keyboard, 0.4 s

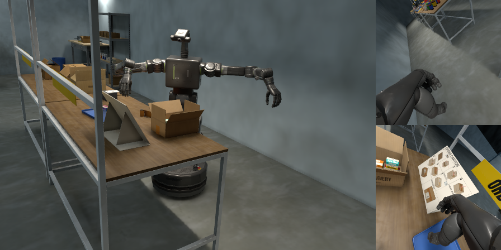R -401 503 2102, 5 100 2, -11 2 -99, 62, tips 15 8 124, 21 85 125, 4 85 125, -12 86 121, -28 88 110. L 600 512 2018, -4 100 6, -50 -7 86, 40, tips 15 -19 124, 21 -74 126, 4 -75 125, -13 -75 121, -27 -77 109. Base. Camera 1491, 2 32 95, 100 -5 0

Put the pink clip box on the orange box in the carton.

R> a79 f19 w47 i1 e9 l2 x1
